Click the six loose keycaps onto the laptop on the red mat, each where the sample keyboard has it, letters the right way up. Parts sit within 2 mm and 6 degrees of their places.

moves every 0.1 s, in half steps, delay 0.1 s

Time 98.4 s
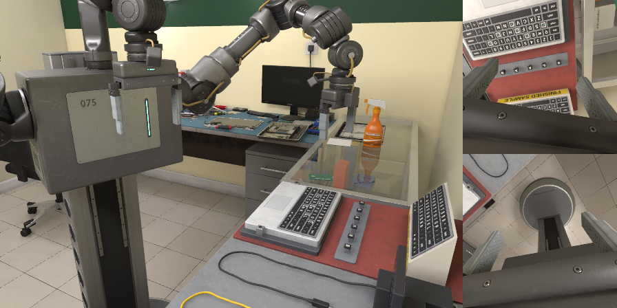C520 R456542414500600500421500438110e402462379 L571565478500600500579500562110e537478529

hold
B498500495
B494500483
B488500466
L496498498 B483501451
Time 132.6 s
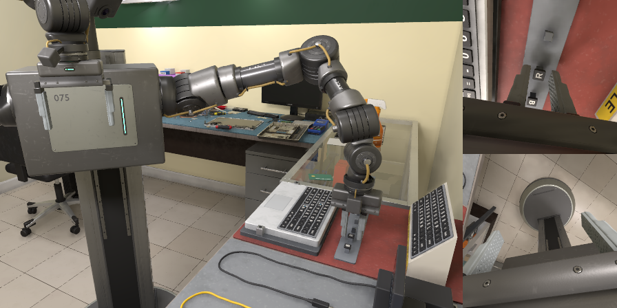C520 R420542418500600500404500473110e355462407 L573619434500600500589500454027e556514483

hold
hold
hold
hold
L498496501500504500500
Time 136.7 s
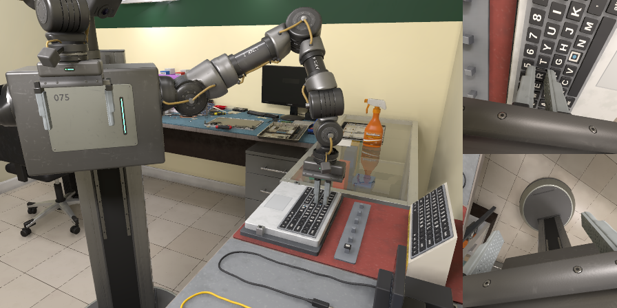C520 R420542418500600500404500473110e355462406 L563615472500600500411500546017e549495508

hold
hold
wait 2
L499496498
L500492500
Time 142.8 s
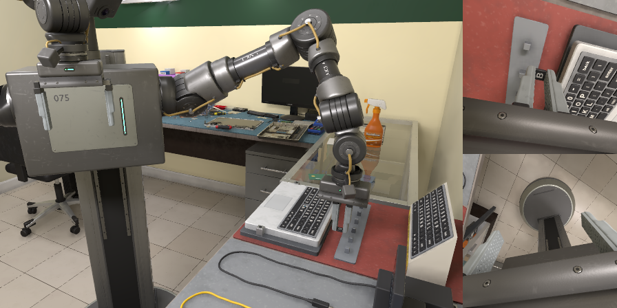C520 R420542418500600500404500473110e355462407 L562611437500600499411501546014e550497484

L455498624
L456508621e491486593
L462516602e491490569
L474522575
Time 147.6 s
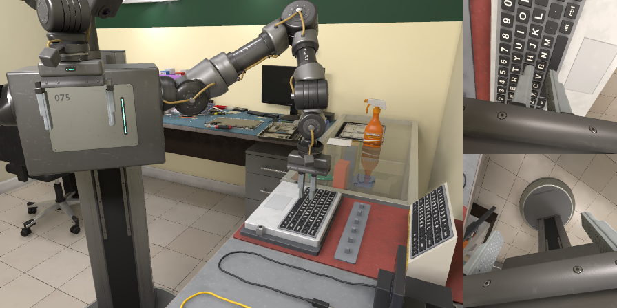C520 R420542418500600500404500473110e355462407 L551605469500600500411500546034e542485510

L499414498500500500529
L500440500e460456508
L501470502
L500490500
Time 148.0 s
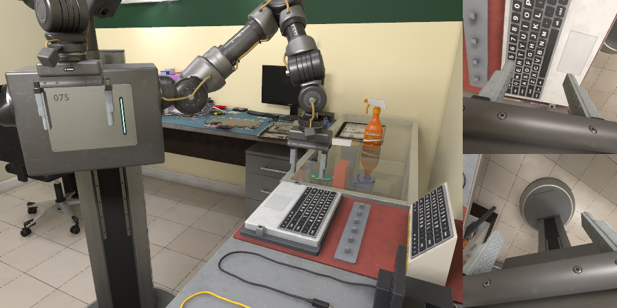C520 R420542418500600500404500473110e355462407 L551590469500600500411500546070e534476512

hold
L500500500
hold
hold
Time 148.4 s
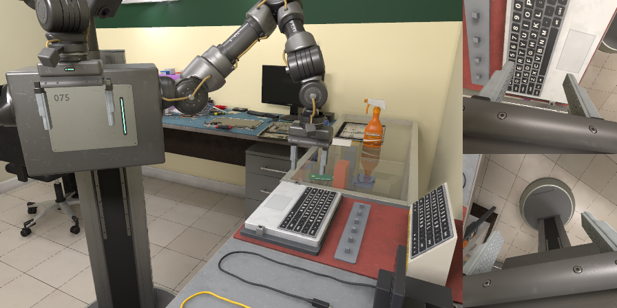C520 R420542418500600500404500473110e355462407 L551589469500600500411500546070e534475512

hold
hold
hold
hold
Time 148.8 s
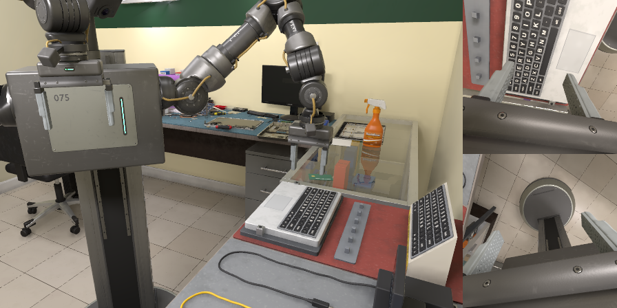C520 R420542418500600500404500473110e355462407 L551589469500600500411500546070e534476512

hold
hold
hold
hold
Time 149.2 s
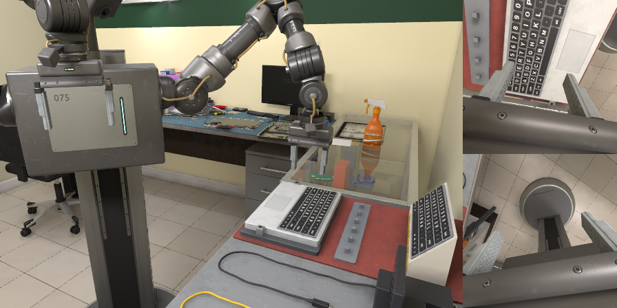C520 R420542418500600500404500473110e355462407 L551589469500600500411500546070e534476512

done
